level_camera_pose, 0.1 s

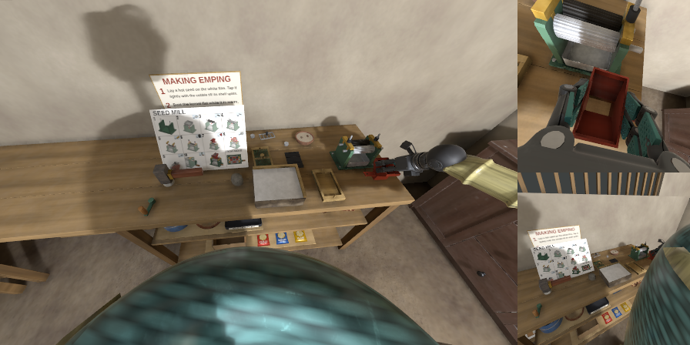R 570 571 512, -4 82 58, 100 1 6, 60. Camera 674, 0 77 64, 100 0 0
R642643378496582558600501506060

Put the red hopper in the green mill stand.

R642633378496582558600500506050
